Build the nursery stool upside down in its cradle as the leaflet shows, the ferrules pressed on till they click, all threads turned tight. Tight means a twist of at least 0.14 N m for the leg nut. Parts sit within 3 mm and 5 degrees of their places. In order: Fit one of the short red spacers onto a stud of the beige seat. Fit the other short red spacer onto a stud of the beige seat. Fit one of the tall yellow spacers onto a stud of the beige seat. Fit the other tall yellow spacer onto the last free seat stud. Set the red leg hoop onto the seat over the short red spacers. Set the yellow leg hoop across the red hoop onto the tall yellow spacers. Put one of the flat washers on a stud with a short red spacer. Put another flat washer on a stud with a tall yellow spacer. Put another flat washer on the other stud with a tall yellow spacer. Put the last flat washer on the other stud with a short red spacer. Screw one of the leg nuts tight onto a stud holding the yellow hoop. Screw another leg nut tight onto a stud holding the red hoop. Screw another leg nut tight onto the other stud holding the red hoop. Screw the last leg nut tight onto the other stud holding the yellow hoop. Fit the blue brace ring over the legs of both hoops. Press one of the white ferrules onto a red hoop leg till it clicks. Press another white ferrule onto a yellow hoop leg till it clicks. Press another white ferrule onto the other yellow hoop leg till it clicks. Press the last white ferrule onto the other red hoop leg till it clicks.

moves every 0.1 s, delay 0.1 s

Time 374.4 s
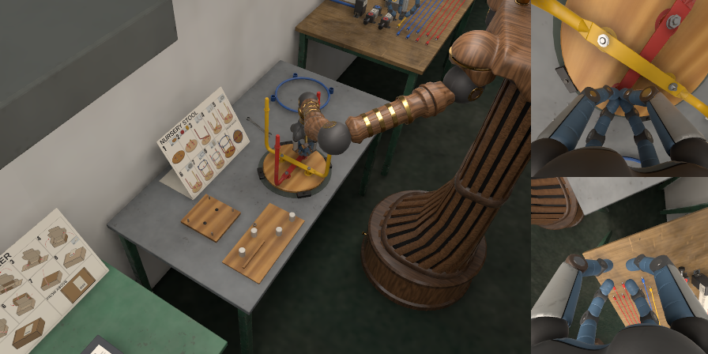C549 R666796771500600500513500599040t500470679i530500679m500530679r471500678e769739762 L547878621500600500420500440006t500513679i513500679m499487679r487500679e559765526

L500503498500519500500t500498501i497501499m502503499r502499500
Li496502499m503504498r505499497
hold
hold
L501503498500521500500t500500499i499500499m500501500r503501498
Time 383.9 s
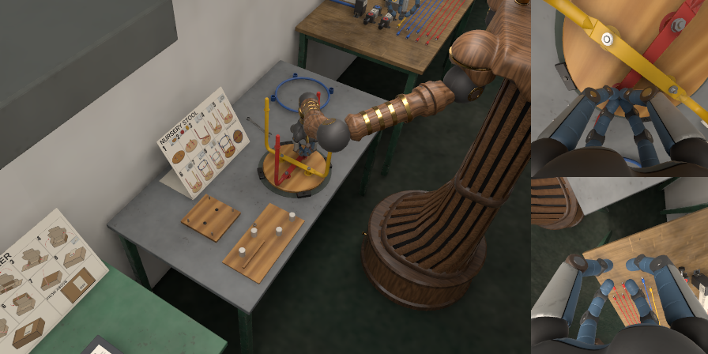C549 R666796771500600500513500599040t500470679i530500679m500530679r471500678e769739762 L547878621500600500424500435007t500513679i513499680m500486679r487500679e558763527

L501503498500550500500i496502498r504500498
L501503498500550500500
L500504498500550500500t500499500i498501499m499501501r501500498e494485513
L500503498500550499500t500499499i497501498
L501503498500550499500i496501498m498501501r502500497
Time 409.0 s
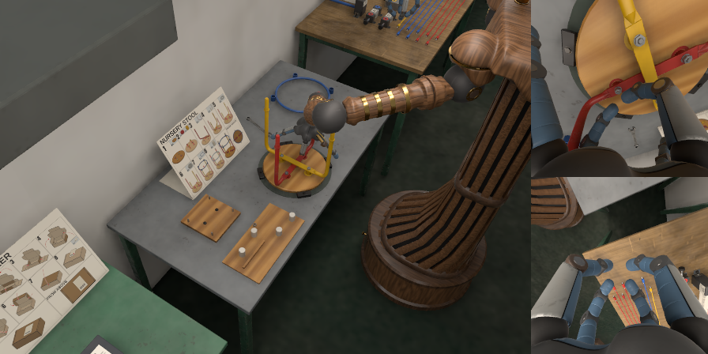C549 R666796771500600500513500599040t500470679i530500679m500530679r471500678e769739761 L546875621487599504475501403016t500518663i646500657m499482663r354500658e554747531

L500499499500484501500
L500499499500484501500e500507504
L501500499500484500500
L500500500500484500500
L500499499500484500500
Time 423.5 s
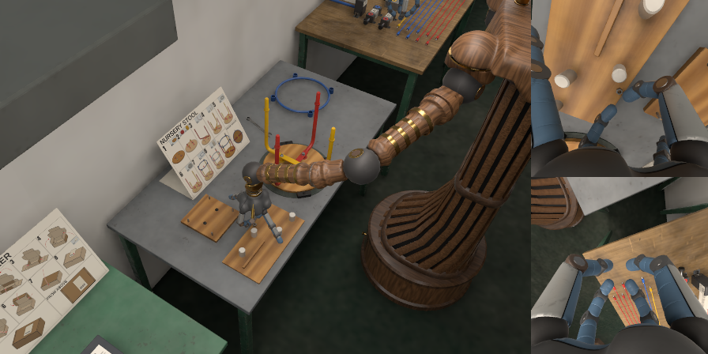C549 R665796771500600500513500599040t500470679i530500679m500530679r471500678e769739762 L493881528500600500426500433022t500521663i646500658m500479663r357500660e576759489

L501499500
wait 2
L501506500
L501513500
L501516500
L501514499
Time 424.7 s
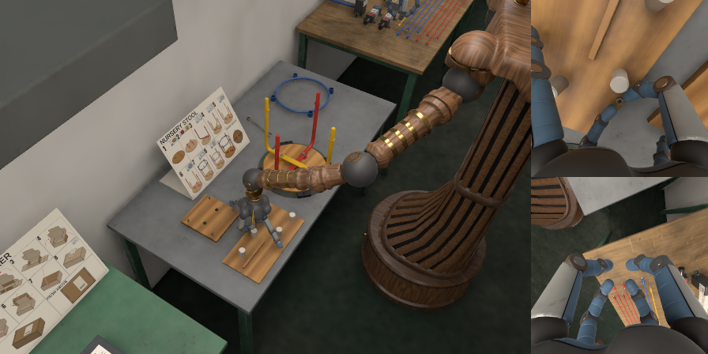C549 R665795771500600500513500599040t500470679i530500679m500530679r471500678e769739762 L493890528500600500426501433022t500521663i646500658m500479663r357500660e575766492

Lt500497500m500502500r497500497
Lt500495500m500505500
Lt500495500
Lt500495500m500505500r497500497
Lt500495500m500505500
Lt500495500m500505500
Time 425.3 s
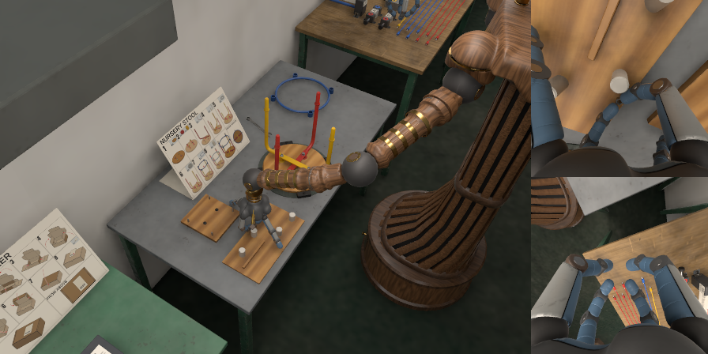C549 R665796771500600500513500599040t500470679i530500679m500530679r471500678e769739762 L493890528500600500426500433012t500515663i646500658m500484663r357500661e575766492

Lt500495500m500505500
Lt500498498i499500501m500503498r497500497
Lt500497496i495500504m500506495r500499500
Li493500506r504500503
L500499500i492500506r505500504
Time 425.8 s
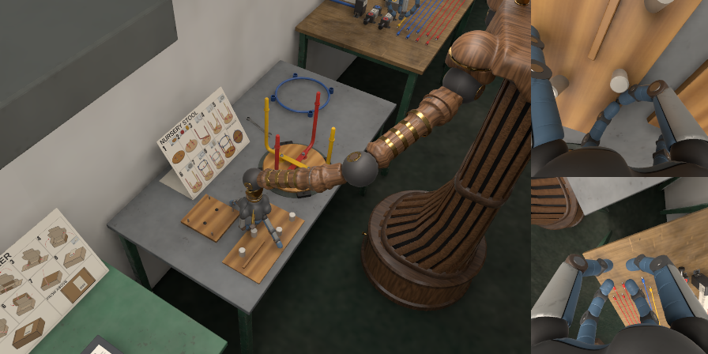C549 R665796771500600500513500599040t500470679i530500679m500530679r471500678e769739762 L493890528500600500426500433006t500512663i644500659m500486664r359500662e575766492

L500493500i492500506m500505496r505500504
L502485500i492500506r502500502e497489498
L506474503500499500500i492500505r501500501
L509464507500496500500i492500505
L515457511500493500500i492500505
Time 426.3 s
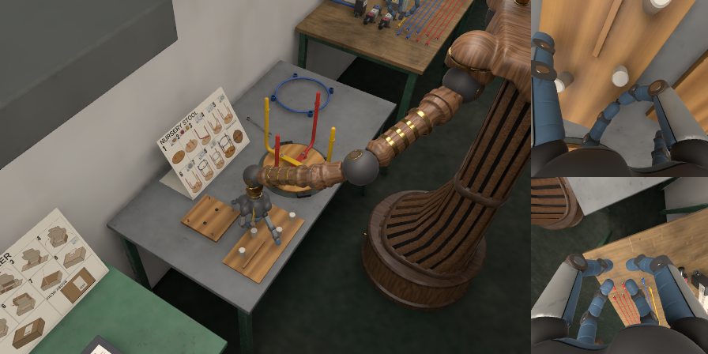C549 R665795771500600500513500599040t500470679i530500679m500530679r471500678e769739762 L494884529500600500426500432006t500512663i632500668m500487663r367500668e576761490

L519453514500492499500i492500504r501500500e504467486
L522451516500491499500e502465489
L523451518500490499500e504467490
L523452518501490499500e505469491
L522452518501490499500e504469493
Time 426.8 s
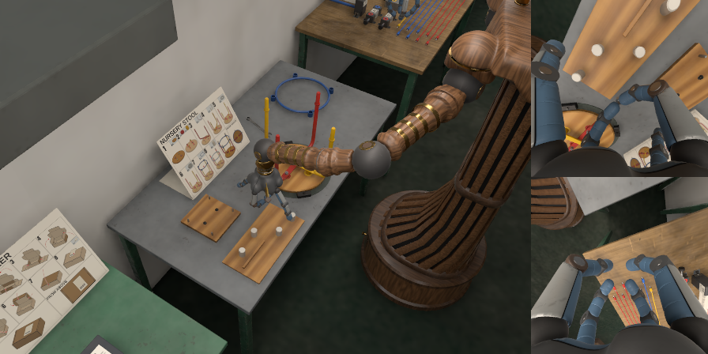C549 R665795771500600500513500599040t500470679i530500679m500530679r471500678e769739762 L504858537499600499438499421006t500512663i621500674m500487663r373500672e579742481

L523453517501490498500e505470495
L523452518501490498500
L522452519500490499500
L521451520500490499500e502470501
L521453523501489498500e500470504
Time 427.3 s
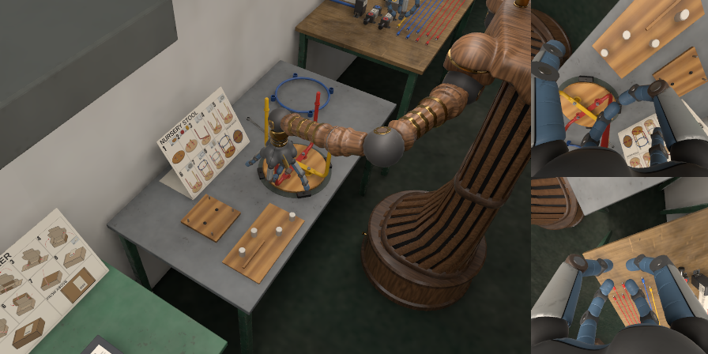C549 R665795771500600500513500599040t500470679i530500679m500530679r471500678e768739762 L516832547499600500455499411006t500512663i621500674m500487663r374500673e584724477

L519455525501489499500e498471508
L517458530500488499500
L514460535500486499500
L509466541500485499500e484480524
L504472546501485499500e479483531
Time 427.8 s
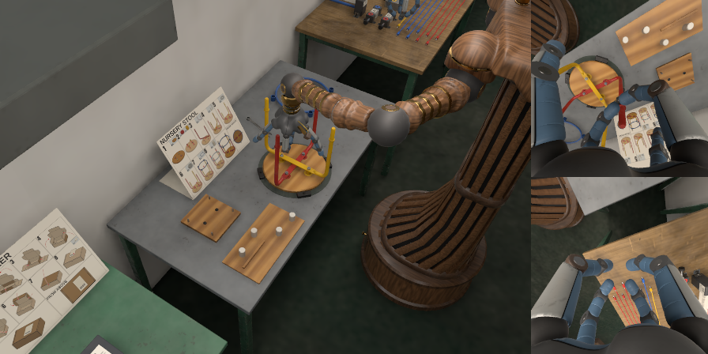C549 R665796771500600500513500599040t500470679i530500679m500530679r471500678e768739762 L525808563499600500477500403006t500512663i621500674m500487663r374500673e583708481

L500485551501485499500e474492536
L497500551500485499500e470502540
L496517546500486500500e470511540
L496531540501487500500e473520535
L497541532501489500500e477526529
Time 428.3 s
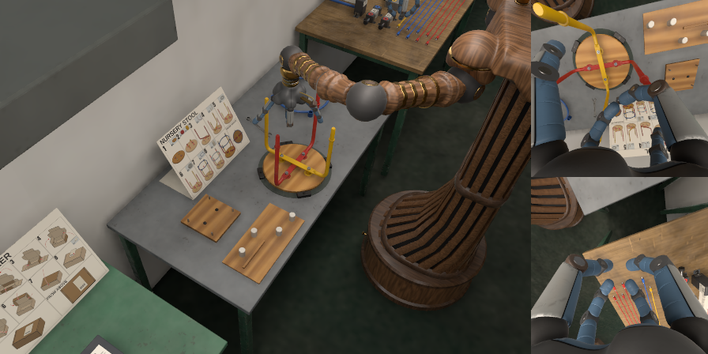C549 R665796771500600500513500599040t500470679i530500679m500530679r471500678e768739762 L525804590500600499506499400006t500512663i621500674m500487663r374500673e570705500

L498546526501492501500e480528527
L499549521501493501500e483533523
L499550518501494501500e485535522
L499552516501495501500e487535522
L499552515501495501500e489535522
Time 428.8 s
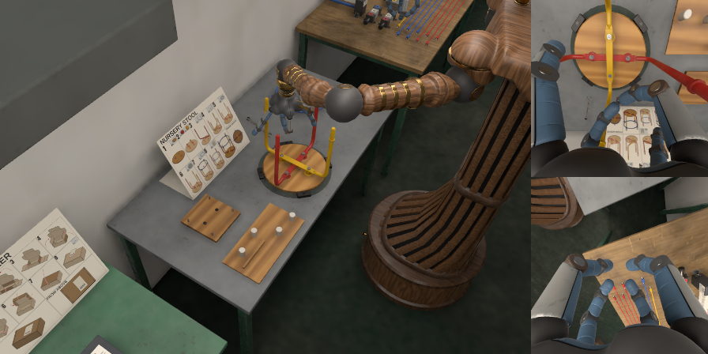C549 R665796771500600500513500599040t500470679i530500679m500530679r471500678e769739761 L523830605501600500523500403006t500512663i621500674m500487663r374500673e559721514

L499552514500494501500e491536521
Re496500501 L499551514500495501500e492537522
L500550514501495501500e494535523
L500547512501495501500
L500538508
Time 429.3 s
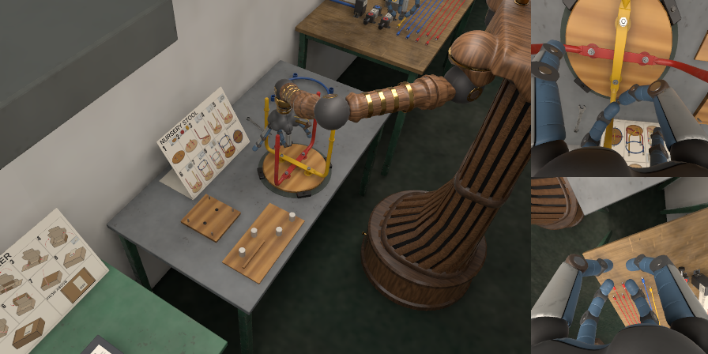C549 R665796771500600500513500599040t500470679i530500679m500530679r471500678e769739761 L522859614501600500533499406006t500512663i621500674m500487663r374500673e554740527

L500529504500498501500
L500516501
L501505500501500501500
hold
hold
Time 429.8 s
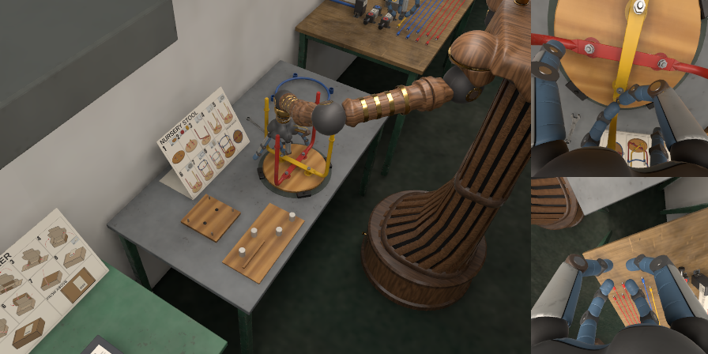C549 R665796771500600500513500599040t500470679i530500679m500530679r471500678e769739761 L522872617500600500537500407006t500512663i621500674m500487663r374500673e554750532

hold
L500499499
L500499498
hold
hold
hold
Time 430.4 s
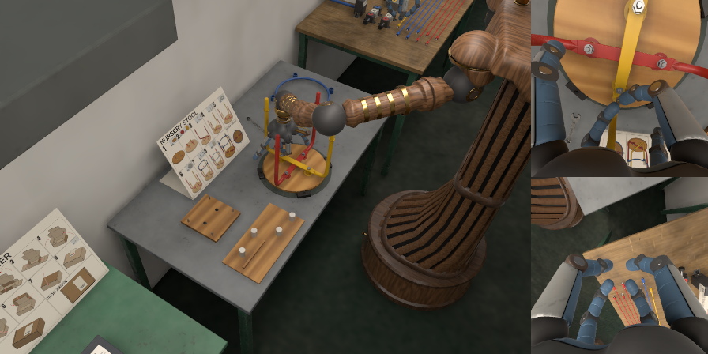C549 R665796771500600500513500599040t500470679i530500679m500530679r471500678e769739761 L522872617500600500536500407006t500512663i621500674m500487663r374500673e554749531

L501505499500501500500e499504507
L501511498500502500500e500507506
L501511499e500509506
L501508499e500507505
L500506498
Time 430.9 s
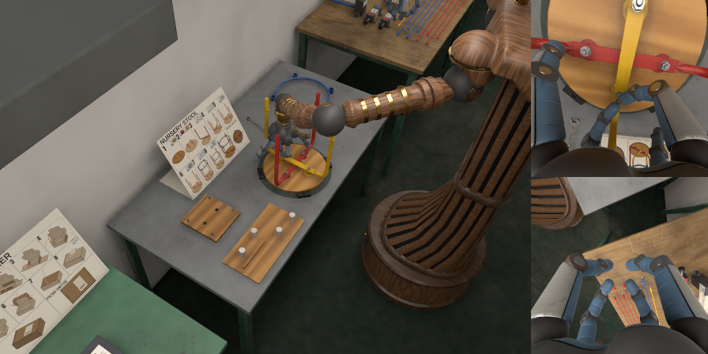C549 R665796771500600500513500599040t500470679i530500679m500530679r471500678e769739761 L522876617500600500535500406006t500512663i621500674m500487663r374500673e554751532

L500505498
L501503499
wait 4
L501500499
L502500499
hold
hold
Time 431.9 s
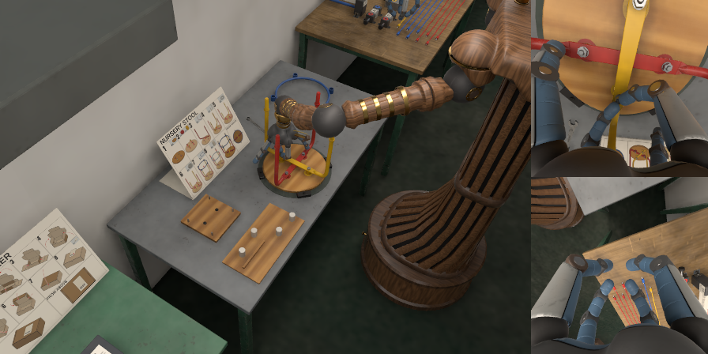C549 R665796771500600500513500599040t500470679i530500679m500530679r471500678e769738761 L522878616500600500535500406006t500512663i621500674m499486663r374500673e554753533

L501500499t500498499m500504497r495500497
Lt500499500m500501499r498500499
Lt500501500m500499500r501500500
Lt500502500r502500501
Lt500503500m500498500
Lt500503500m500497500
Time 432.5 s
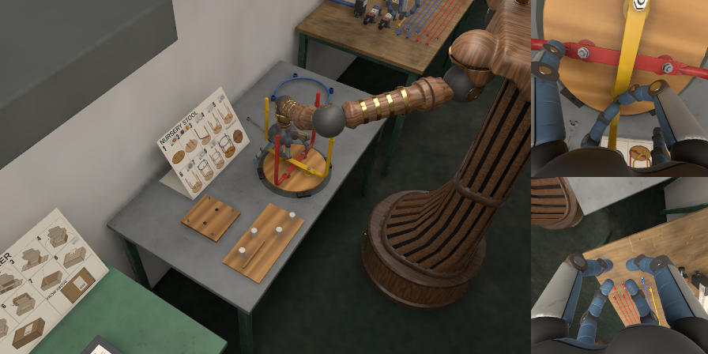C549 R665796771500600500513500599040t500470679i530500679m500530679r471500678e769738761 L522878616500600500535500406008t500513663i621500674m499486663r374500673e554753533

Lt500506500i507500496m500494500r494500496
Lt500506500i516500491m501495500r487500491
Li518500489r486500490
Li515500490r489500491
L500498499i509500493r493500494
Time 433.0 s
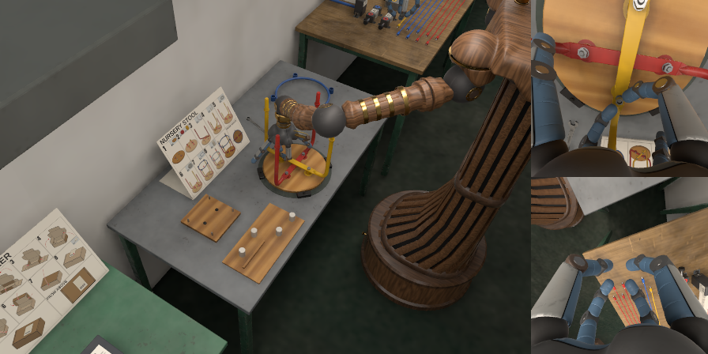C549 R665796771500600500513500599040t500470679i530500679m500530679r471500678e769738761 L522878616500600500535500406021t500520663i635500666m500480663r363500665e554753533

L500492499i506500495r495500496
L501485499
L501482499i502500498r495500496
L500483499
L500490499e498492503
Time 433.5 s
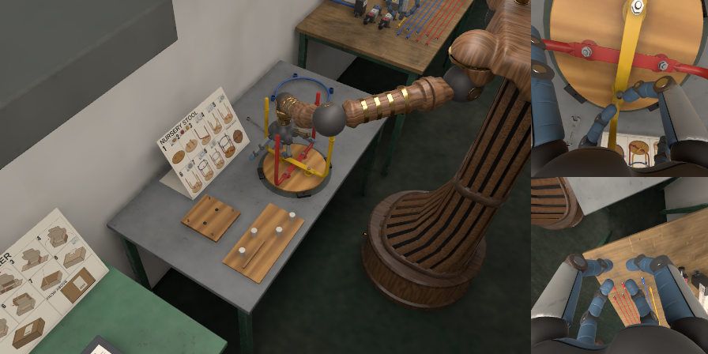C549 R665796771500600500513500599040t500470679i530500679m500530679r471500678e769738761 L522873616500600500535500406022t500521663i645500658m500479663r355500659e554750531

L501497499i502500498r498500498e498498506
Li503500497
hold
L500499499
hold
hold
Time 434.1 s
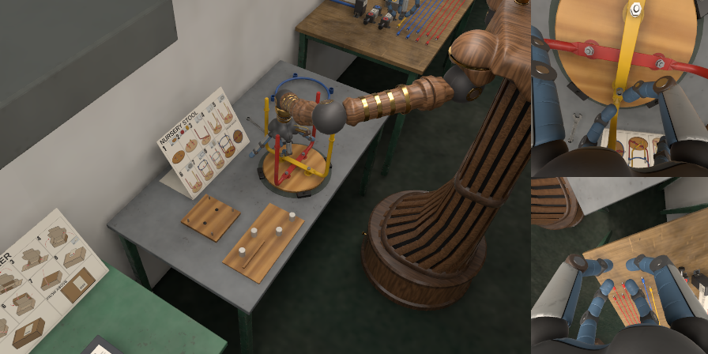C549 R665796771500600500513500599040t500470679i530500679m500530679r471500678e769738761 L522871616500600500535500406022t500521663i643500660m500479663r356500659e554748531

L500499499
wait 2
L500499499t500494505i507500494m500509501r494500494
Lt500490507i501500499r501500500
Lt500490506i482500513m500509500r516500513
Lt500488503i482500514m500509500
Lt500493502i481500513m500509500r519500512
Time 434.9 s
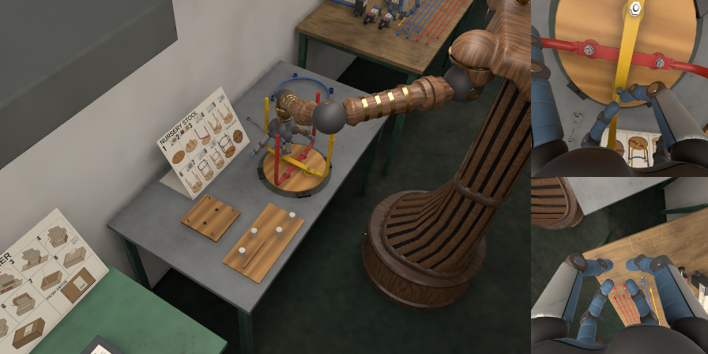C549 R665796771500600500513500599040t500470679i530500679m500530679r471500678e769738761 L522870616500600500535500406005t500512670i642500661m500488664r362500664e554748531

Li480500511m500509499r520500511
Lt500499501i480500510m500509499r520500510
Li479500509m500508499r521500508
Li479500507m500505501r521500507
Li479500506m500502502r522500506
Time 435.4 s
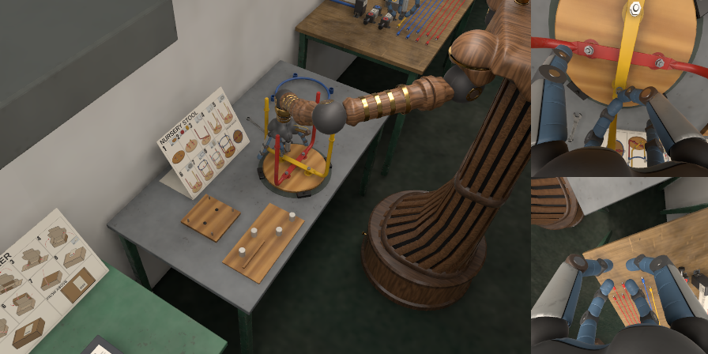C549 R665796771500600500513500599040t500470679i530500679m500530679r471500678e769738761 L522870616500600500535500406000t500509675i610500680m500495668r398500685e554748531

Lt500497499i478500505m500500503r522500504
Lt500498500i478500503m500499503r522500503
Lt500501502i478500502m500498504r523500502
Lt500502502i478500501m500497504r523500500
Li479500500m500496504r523500499
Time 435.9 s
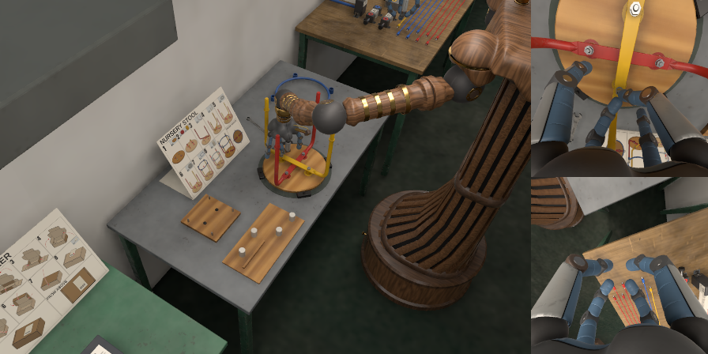C549 R665796771500600500513500599040t500470679i530500679m500530679r471500678e769738761 L522870616500600500535500406000t500510677i575500688m500493673r434500692e554748531

Li481500499m500496504r523500498
Lt500498499i482500499m500497503r521500496
Lt500497498i484500499r515500497
Li485500498r509500498
L500501500i484500497r508500497
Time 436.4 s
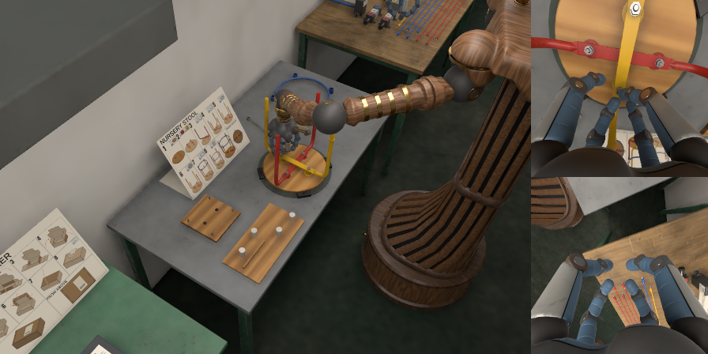C549 R665796771500600500513500599040t500470679i530500679m500530679r471500678e769738761 L522870616500600500535500406003t500510678i546500687m500488679r468500689e554748531

L500502500t500502501i484500497r506500498
L501503499t500503502i485500497r504500498
L501503499t500503502i485500496r504500497
L500503499i485500495r504500497
L500503499r505500497
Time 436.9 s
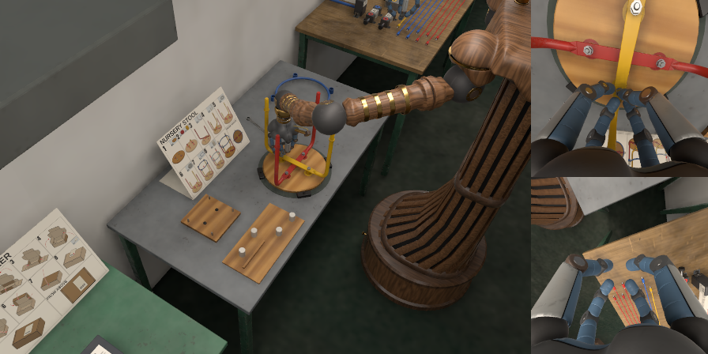C549 R665796771500600500513500599040t500470679i530500679m500530679r471500678e769738761 L522872616500600500535500406004t500512679i523500683m500488679r477500686e554749531

L501503499r507500496
L501503500r507500496
L500505500r505500496
L500506499500504500500
L500504498500520500500r502500499e499502505
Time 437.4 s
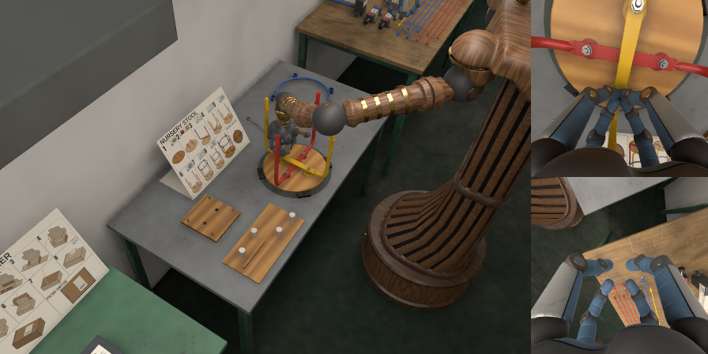C549 R665796771500600500513500599040t500470679i530500679m500530679r471500678e769738761 L522874617500600500535500406005t500512679i514500680m500488679r486500680e554750532

L500503498500537500500i497500499r503500499e498498507
L500503499500545500500i496501498m501500500r505500498
L500503499500547500500i495501497r506500498e499499505
L501503498500547500500t500499500i494502496m501501500r506500497
L501503498500547500500i493502496m501501499r506499497e499500505
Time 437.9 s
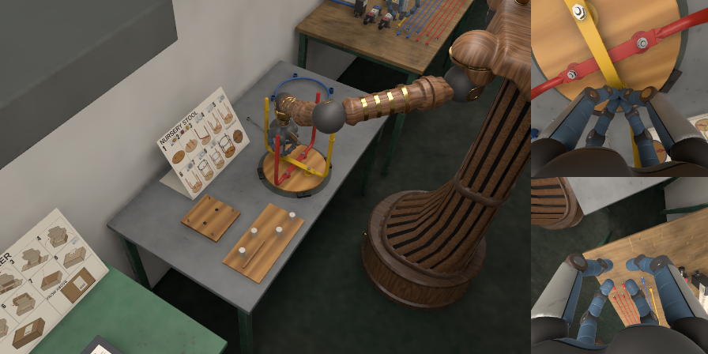C549 R666796771500600500513500599040t500470679i530500679m500530679r471500678e769739761 L522875617500600500470500405006t500513679i514500679m500487679r487500679e554749533

L501503499500547500500t500498500i492502496m501502499r507499496
L501503499500547500500e499500506
L501503499500547500500
L501503499500547500500e499500505
L501503498500547500500
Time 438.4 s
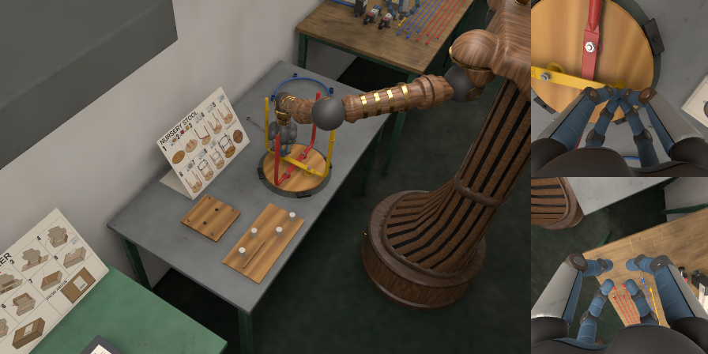C549 R665796771500600500513500599040t500470679i530500679m500530679r471500678e769738761 L522875617500600500407500464006t500512680i512501678m500487679r489500679e553747535

L501503498500547500500t500500499i501499501m499502500r498501501e499502505
L501503498500546499500t500501498i502499502m499503499
L501503498500546499500i502498502m499504498r497501501e499501506
L500503498501547500500t500500498m501505497r499501500
L500500499501535500500t500498499i498499500m503505497r501500500
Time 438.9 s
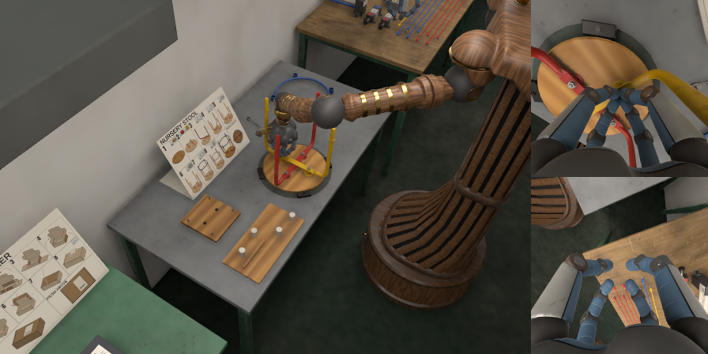C549 R666796771500600500513500599040t500470679i530500679m500530679r471500678e769738761 L522875617500600499413501550007t500514678i514500680m498487679r486501680e553746536

L500496499t500497500i496501498m505505497r504498499
L500495499500490500500t500498502m503500500r502499499e502510495
L501497499500467500500i496502496e509535482
L501499499500455500500i498500498m500498501e516557477
L500500498500452501500e516550484
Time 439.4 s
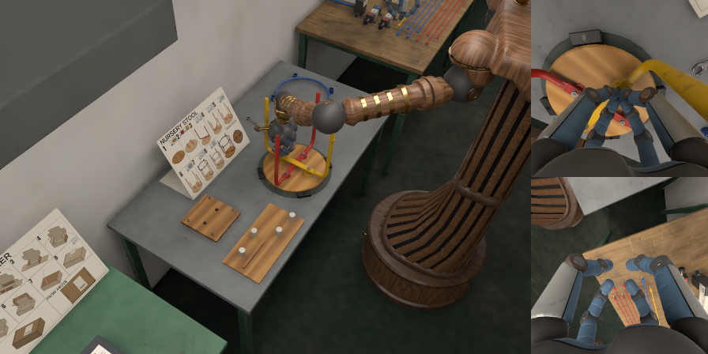C549 R665796771500600500513500599040t500470679i530500679m500530679r471500678e769739761 L522874617501600500417501556004t500512679i513500680m501488678r486500680e555752531

L500501498500452501500t500500499i499500500m499500500
L500500499500453500500
L501500500499454500500e503512502
L500499500499454500500
L500499499500453500500
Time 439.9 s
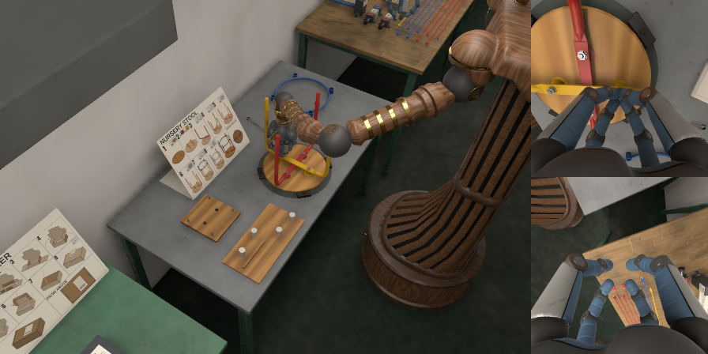C549 R665796771500600500513500599040t500470679i530500679m500530679r471500678e769739761 L522874616501600500405501469005t500512679i513500680m500487679r486500679e560769525

L501500498500453500500e505513500
L501500499500454500500
L500499500500453501500
L501500499500452500500e506515501
L501500499500452500500
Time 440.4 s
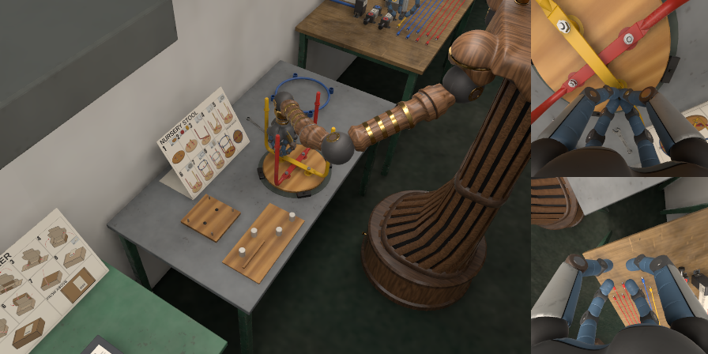C549 R665796771500600500513500599040t500470679i530500679m500530679r471500678e769739761 L522874616500600500476500403005t500512679i513500680m500487679r486500679e564778524

L500500499500451500500
L500499499500451500500e507516503
L501499499500452500500
L501500500500452500500
L501500499500451500500e507517506
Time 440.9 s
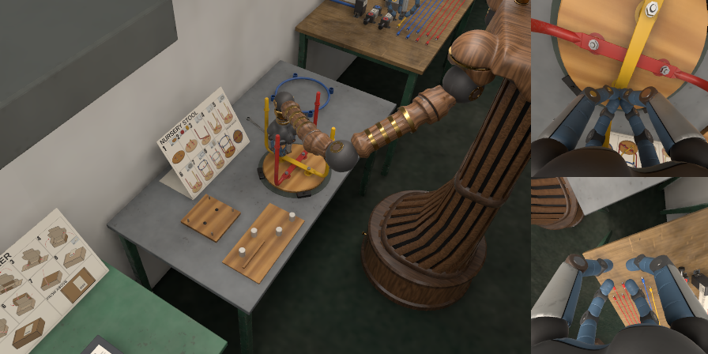C549 R665796771500600500513500599040t500470679i530500679m500530679r471500678e769738761 L522873616500600501564500423005t500512679i513500680m500487679r486500679e570788524

L500500499499451500500
L500500499500451500500
L501500500500451501500e511519507
L501499499500451501500
L501499499500451500500e510518509
